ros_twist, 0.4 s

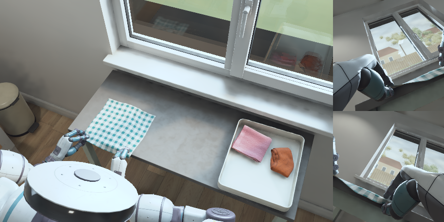R 543 224 7, 86 25 -43, 45 1 89, 15, tips 22 31 153, 30 65 155, 6 69 155. L 540 438 10, 86 -26 -43, -45 0 -89, 0, tips 21 -45 154, 30 -65 156, 6 -66 156. Base. Camera -31 -322 1315, 53 29 -80, 42 -91 -4

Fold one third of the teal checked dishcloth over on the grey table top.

right_twist: {linear: {x: -0.003, y: 0.002, z: 0.007}, angular: {x: 0.00, y: 0.00, z: 0.00}}
right_gripper: {position: 0.000}
right_thumb: {thumb_x: 0.002, thumb_y: 0.045, thumb_z: -0.009}
right_index: {index_x: 0.000, index_y: -0.014, index_z: -0.006}
right_middle: {middle_x: 0.000, middle_y: -0.022, middle_z: -0.006}
left_twist: {linear: {x: -0.005, y: 0.000, z: 0.008}, angular: {x: 0.00, y: 0.00, z: 0.00}}
left_gripper: {position: 0.000}
left_thumb: {thumb_x: 0.002, thumb_y: -0.025, thumb_z: -0.009}
left_index: {index_x: -0.002, index_y: 0.020, index_z: -0.008}
left_middle: {middle_x: -0.001, middle_y: 0.007, middle_z: -0.005}
cmd_vel: {linear: {x: 0.000, y: 0.000}, angular: {z: 0.000}}
